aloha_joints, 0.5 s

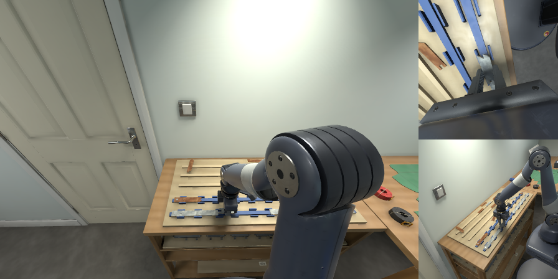R joints -21 25 110 0 45 104, 381 122 50, 0 0 -100, -99 -11 0, 23. Torso joints 483. Base. Camera 28 163 674, 80 8 -59, 10 -99 0
[-0.361, 0.431, 1.920, 0.000, 0.789, 1.822, 0.21, 0.483, 0.000, 0.000, 0.000]

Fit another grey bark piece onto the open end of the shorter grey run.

[-0.359, 0.446, 1.929, 0.011, 0.765, 1.811, 0.15, 0.483, 0.000, 0.000, 0.000]
